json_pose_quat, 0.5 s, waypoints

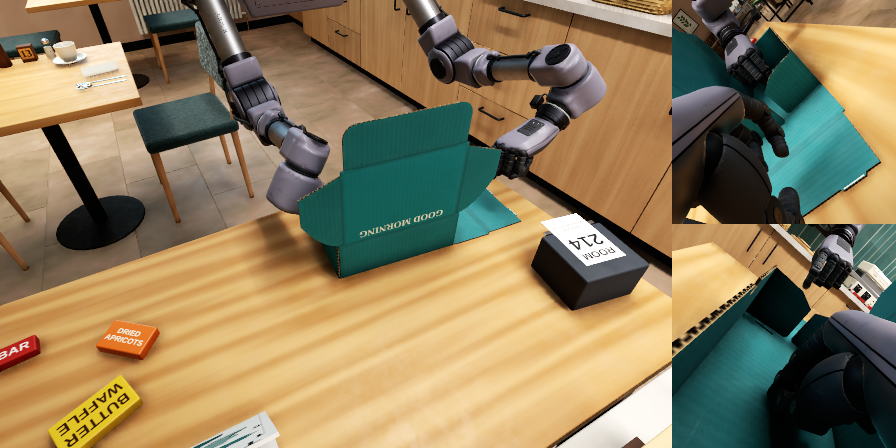R 555 -21 15, 5 31 -95, 4 95 32, 0, tips 15 49 121, 21 54 126, 5 46 123, -12 43 56, -28 40 51. L 560 268 57, 13 -18 -98, 4 98 -18, 15, tips 15 -25 109, 23 -67 109, 5 -43 74, -11 -40 66, -27 -38 60. Base. Camera 1101 -300 567, -71 25 -66, 36 93 -4
{"right": {"position": [0.555, -0.021, 0.015], "rotation": [0.021, 0.025, 0.987, 0.160], "gripper": 0.000, "thumb": [0.015, 0.049, 0.121], "index": [0.021, 0.054, 0.126], "middle": [0.005, 0.046, 0.123], "ring": [-0.012, 0.043, 0.056], "little": [-0.028, 0.040, 0.051]}, "left": {"position": [0.560, 0.268, 0.057], "rotation": [0.066, 0.014, 0.994, -0.090], "gripper": 0.015, "thumb": [0.015, -0.025, 0.109], "index": [0.023, -0.067, 0.109], "middle": [0.005, -0.043, 0.074], "ring": [-0.011, -0.040, 0.066], "little": [-0.027, -0.038, 0.060]}, "base": [0.000, 0.000, 0.000]}

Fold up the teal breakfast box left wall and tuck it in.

{"right": {"position": [0.552, -0.018, 0.002], "rotation": [0.020, 0.027, 0.987, 0.156], "thumb": [0.019, 0.074, 0.107], "index": [0.019, 0.034, 0.116], "middle": [0.005, 0.034, 0.115], "ring": [-0.012, 0.042, 0.056], "little": [-0.027, 0.040, 0.051]}, "left": {"position": [0.549, 0.267, 0.036], "rotation": [0.067, 0.006, 0.994, -0.089], "thumb": [0.015, -0.025, 0.108]}}
